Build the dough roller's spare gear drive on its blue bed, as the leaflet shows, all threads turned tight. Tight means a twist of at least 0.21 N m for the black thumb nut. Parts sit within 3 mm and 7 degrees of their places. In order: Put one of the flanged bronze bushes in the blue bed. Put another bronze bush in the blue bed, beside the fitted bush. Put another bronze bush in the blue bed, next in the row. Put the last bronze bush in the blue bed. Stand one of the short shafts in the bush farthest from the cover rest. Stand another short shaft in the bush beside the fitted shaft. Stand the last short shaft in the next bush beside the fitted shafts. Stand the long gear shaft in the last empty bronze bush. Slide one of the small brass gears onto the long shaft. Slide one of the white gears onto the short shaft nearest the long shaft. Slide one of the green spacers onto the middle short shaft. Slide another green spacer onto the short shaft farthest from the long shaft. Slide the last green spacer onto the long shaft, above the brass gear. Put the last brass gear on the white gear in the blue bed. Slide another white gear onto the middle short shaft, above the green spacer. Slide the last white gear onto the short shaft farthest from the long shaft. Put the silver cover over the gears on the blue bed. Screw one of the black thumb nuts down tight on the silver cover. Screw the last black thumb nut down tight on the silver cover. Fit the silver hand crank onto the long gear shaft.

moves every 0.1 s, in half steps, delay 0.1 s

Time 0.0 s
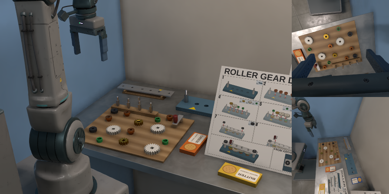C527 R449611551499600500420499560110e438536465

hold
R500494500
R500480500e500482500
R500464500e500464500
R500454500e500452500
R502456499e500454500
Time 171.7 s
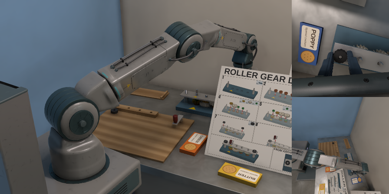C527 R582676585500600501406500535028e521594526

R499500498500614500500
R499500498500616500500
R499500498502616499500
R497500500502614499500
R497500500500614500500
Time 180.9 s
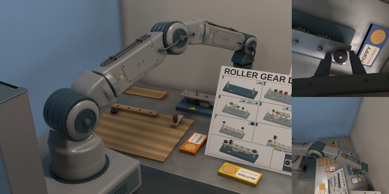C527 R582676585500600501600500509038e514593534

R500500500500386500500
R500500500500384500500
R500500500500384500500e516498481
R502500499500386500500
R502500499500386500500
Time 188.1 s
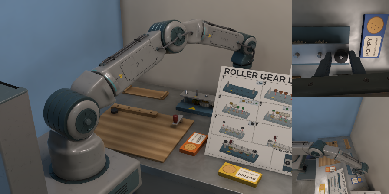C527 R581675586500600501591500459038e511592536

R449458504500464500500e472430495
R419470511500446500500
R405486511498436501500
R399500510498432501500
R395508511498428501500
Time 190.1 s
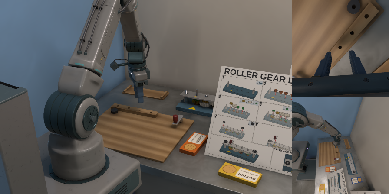C527 R479675597500600500460500592038e474555535

R404518510500436500500
R421524507500448500500
R447528505501464502500
R472522502501480502500
hold
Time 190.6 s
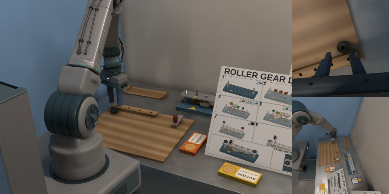C527 R460681599500600500424500565038e469558540

R500502500
R500500500
hold
R500502500
R500514500
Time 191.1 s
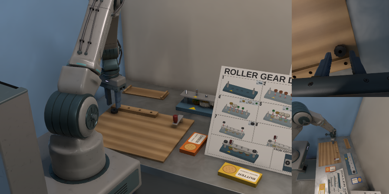C527 R459682599500600500423500564038e469558540

R502528499
R500536500
R500532500
R500518500
hold
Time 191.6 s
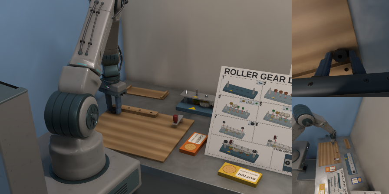C527 R459689599500600500423500564038e469562544

R500500500
R500498500500500500479
hold
R500500500
hold
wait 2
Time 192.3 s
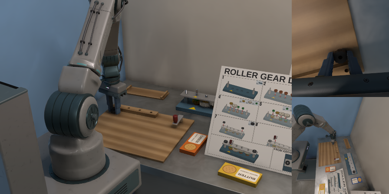C527 R459689599500600500423500564028e469562544

R500478500e507490490
R506456501500496500500
R525442504500476500500
R550444508500452500500
R568456513498434501500
R579470515498426501500
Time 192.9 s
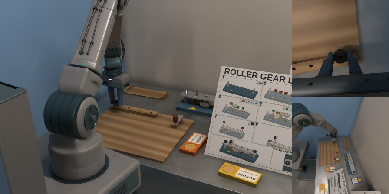C527 R466677600500600500411500545028e477558537

R581482514500422500500
R582486515500420500500
R581488514500418500500
R580488516500418500500
R579490515502418499500e563532482
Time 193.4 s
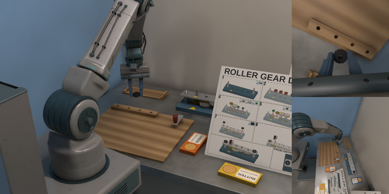C527 R486673604499600500403499477028e493563532

R579490515502420499500
R581490514500420500500
R582488515500420500500
R582488515500420500500
R581488514502420499500
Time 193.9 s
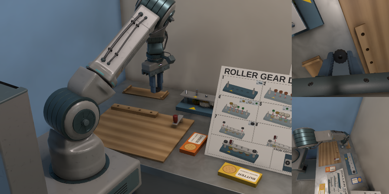C527 R506670607500600500441500420028e507573529

R581490514502418499500
R579492515500420500500
R576496514499424498500
R571502513500430497500e526548501
R551512510502446499500
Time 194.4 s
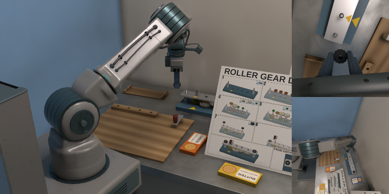C527 R526668611500600500505500400028e515584528

R535518504500464500500
R515514504500482500500
R504506502
hold
hold
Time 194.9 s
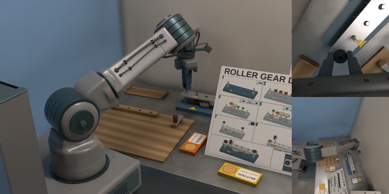C527 R533671612500600501527501404028e517589529

R499504498
R496508498498500501500
R496512498
R497514500
R499518498
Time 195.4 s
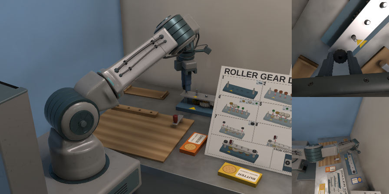C527 R532673612499600500527500404028e517590529

R499518498
R500512500
hold
hold
R499502498500532500500
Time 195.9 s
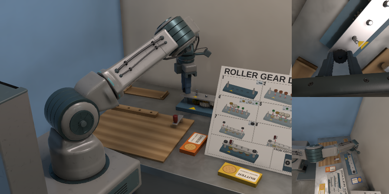C527 R532675612499600500527500404028e517591529

R499502498500568500500
R499502498500598500500
R499502498500610500500e489488508
R499502498500616500500
R499502498500618500500
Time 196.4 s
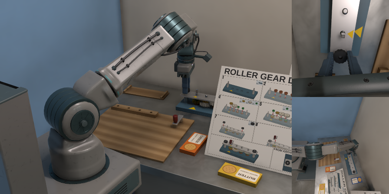C527 R532675612500600501451500413028e514587531

R500502497500620500500
R500502497500620500500
R500502497500618500500
R499502498498618501500e482490513
R500502497498620501500
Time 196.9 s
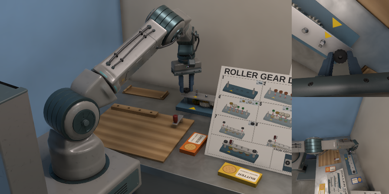C527 R532675612499600501400499497028e509583534

R500502497500620500500
R499500496500618500500
R499500496498618501500
R499500496498618501500
R499500496500620500500e480492514
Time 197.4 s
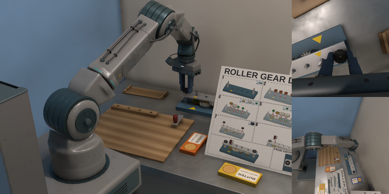C527 R532675612499600501446499584028e503580538

R499500496498620501500
R499500496498618501500
R499500496500618500500
R499500496499618498500
R500500497497620500500
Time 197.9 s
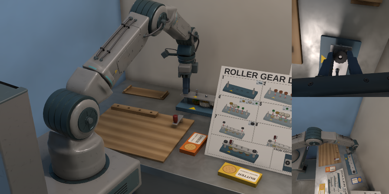C527 R532675612500600501545499589028e496578541

R500500497498620501500e478498513
R500500497500618500500
R499500498499616498500
R499498498497610500500
R500498497500602500500
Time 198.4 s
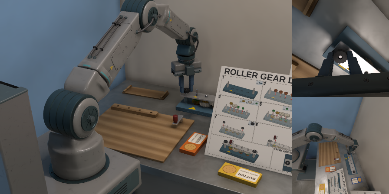C527 R532675612499600501600501509028e490578546

R499498498500576500500
R499498498500550500510
R499498498500524500500
hold
hold
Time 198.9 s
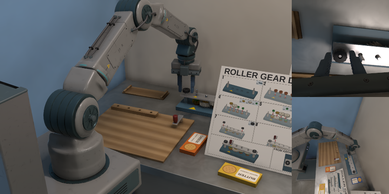C527 R532675612499600501595501469038e487578547

R500500500498492501500
R500500500498454501500
R500500500500414500500e524500485
R500500500500390500500
R500500500500386500500
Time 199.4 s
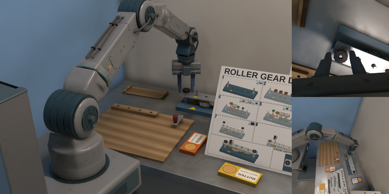C527 R532675612499600500598501518038e491578545

R500500500500386500500
R500500500501386502500
R500500500501384502500
R502500499500384500500
R500500500500386500500e532506482
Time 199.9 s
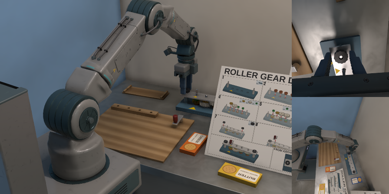C527 R532675612500600500537500593038e496578541

R500500500498386501500
R502500499501386502500
R500502500501386502500
R500500500500386500500
R500500500500386500500
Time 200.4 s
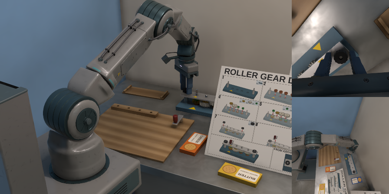C527 R532675612499600501442499581038e503580537

R500500500500384500500
R500500500500384500500
R500500500500386500500e526516484
R500500500500386500500
R500500500500386500500
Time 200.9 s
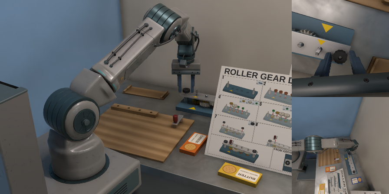C527 R532675612500600501400500494038e509583534

R497500500500386500500
R500500500500386500500
R500500500500384500500
R500500500500386500500e522522489
R500500500500386500500
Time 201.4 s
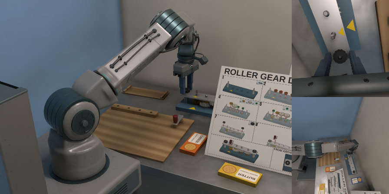C527 R532675612500600500451500413038e514587531

R500500500500392500500
R500500500500402500500
R500500500500426500500
R502500499500452500500
R502500499500478500500
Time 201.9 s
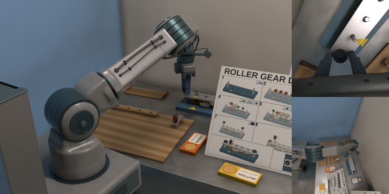C527 R532675612500600500523500403038e517590529

R498500501500492500500
hold
R499500498500500500479
hold
hold
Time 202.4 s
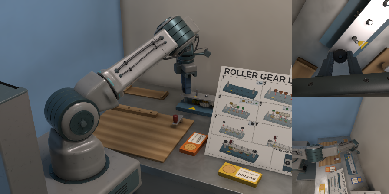C527 R532675612500600500527500404028e517590529

hold
hold
R502500499
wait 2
R502500499500546500500
R502500499500590500500e492490506
R502500499500614500500
R500500497500616500500
R500500497500616500500
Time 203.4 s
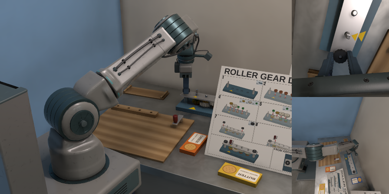C527 R532675612499600500469500405028e514588531

R500500497500616500500
R500500497499616498500e484486509
R500500497499616498500
R500500497500616500500
R502500496499616498500
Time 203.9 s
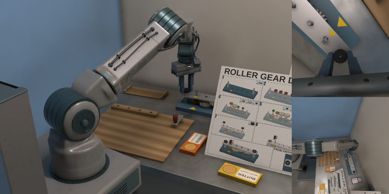C527 R532675612499600501403499476028e510584534

R499500496499616498500
R499500496499614498500
R498500497497614500500
R498500497498616501500e479492512
R498500497500616500500
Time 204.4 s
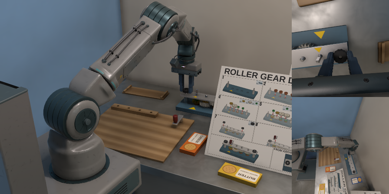C527 R532676612499600501427499569028e504581537

R498500497499616498500
R498500497498616501500
R498500497498616501500
R498500497498616501500
R498500497499616498500e478494513
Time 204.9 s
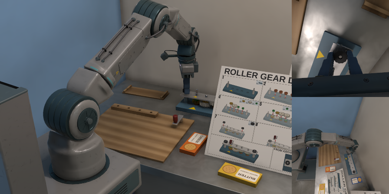C527 R532676612499600501520499598028e498579541

R498500497497616500500
R497500500498614501500
R497500500500614500500
R497500500500614500500
R499500498500610500500
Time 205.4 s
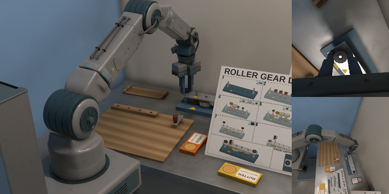C527 R532676612500600501593500536028e491578545

R499500498500598500500
R499498498498574501500
R499498498498548501510
R499498498500524500500
hold
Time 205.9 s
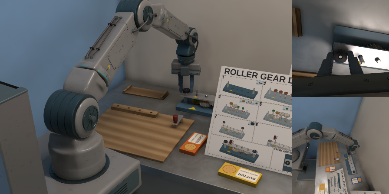C527 R532676612499600500596501471038e487578547

hold
R500500500500492500500
R502500499500454500500
R502500499500414500500e525500487
R503500500500390500500
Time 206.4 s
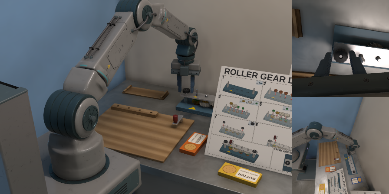C527 R532676612499600501599501489038e489578546

R500500500500386500500
R500500500500386500500
R498500501500386500500
R500500500500384500500
R498500501498384501500e532508482
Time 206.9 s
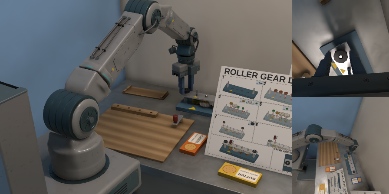C527 R532676612500600501563500577038e495578542

R500500500498386501500
R500500500501386502500
R499502498501386502500
R499500498500386500500
R500500500500386500500
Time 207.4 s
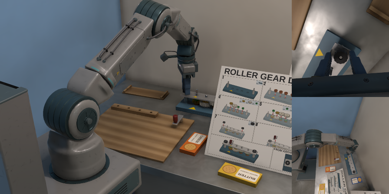C527 R532676612499600501468499595038e502580538

R500500500500384500500
R500500500500384500500
R500500500500386500500e527516486
R500500500498386501500
R502500499500386500500
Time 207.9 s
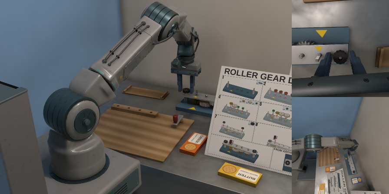C527 R532676612500600500403499524038e508583534

R500500500500386500500
R498500501500386500500
R500500500500386500500
R500500500500384500500e524520485
R500500500500384500500
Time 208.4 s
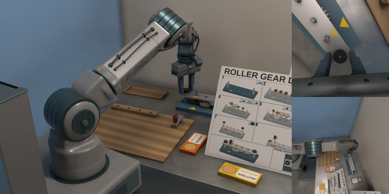C527 R532676612500600500428500431038e513587531

R503500500500386500500
R500500500500392500500
R499500498500402500500
R500500500500428500500
R500500500500454500500
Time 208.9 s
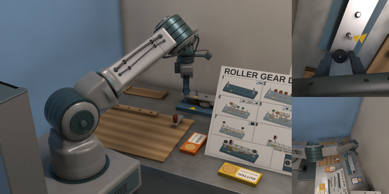C527 R532675612500600500512500401038e517590529

R500500500500476500500
hold
R500500500
R500500500500502500479
hold
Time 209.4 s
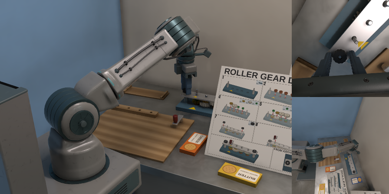C527 R532676612500600500527500404038e517591529

R500500500
hold
hold
R502500499
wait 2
R502500499500544500500
R502500499500590500500e493492505
